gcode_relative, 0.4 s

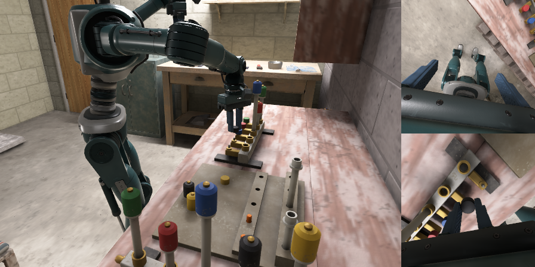R 424 -294 104, 3 -8 -100, -94 -33 0, 25. L 301 59 389, 0 0 -100, 0 -100 0, 110. Base. Camera 96 -1094 458, 23 89 -40, 97 -25 0

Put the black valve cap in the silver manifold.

T1 G91 G1 X7.2 Y18.8 Z-5.1 A-0.3 B0.2 C-1.7 S0.0
